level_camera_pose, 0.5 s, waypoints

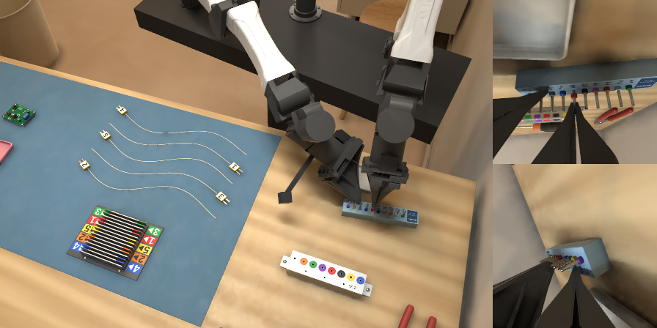R 177 799 445, 76 50 -41, -25 81 53, 0. L 209 782 427, -15 73 -67, 98 0 -22, 2. Camera 829, -5 83 56, 100 6 0
R544700361576550459475581553000 L552695357485573433598500478002

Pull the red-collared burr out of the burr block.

L552688356484572432597500478000
